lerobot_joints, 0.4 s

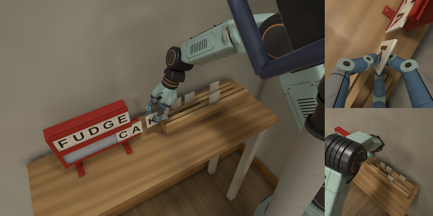R joints -29 27 96 31 48 -8, 412 358 105, -12 43 -89, 96 29 1, 0, tips 0 -10 146, 6 4 146, -6 4 146. Torso joints 283. Base. Camera -154 444 765, 67 -14 -73, -25 -97 -5
{"j1.pos": -29.1, "j2.pos": 26.7, "j3.pos": 96.4, "j4.pos": 30.6, "j5.pos": 48.2, "j6.pos": -8.5, "grip.pos": 0, "thumb_x.pos": 0.0, "thumb_y.pos": -9.6, "thumb_z.pos": 146.4, "index_x.pos": 5.7, "index_y.pos": 4.3, "index_z.pos": 145.9, "middle_x.pos": -5.7, "middle_y.pos": 4.3, "middle_z.pos": 145.6, "t1.pos": 282.5, "forward.pos": 0.0, "left.pos": 0.0, "turn_left.pos": 0.0}

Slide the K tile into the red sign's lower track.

{"j1.pos": -29.9, "j2.pos": 28.0, "j3.pos": 95.9, "j4.pos": 32.6, "j5.pos": 48.0, "j6.pos": -6.6, "grip.pos": 3, "thumb_x.pos": 0.0, "thumb_y.pos": 5.9, "thumb_z.pos": 137.8, "index_x.pos": -7.9, "index_y.pos": -8.2, "index_z.pos": 135.4, "middle_x.pos": 9.9, "middle_y.pos": -6.9, "middle_z.pos": 134.2, "t1.pos": 282.6, "forward.pos": 0.0, "left.pos": 0.1, "turn_left.pos": 0.0}
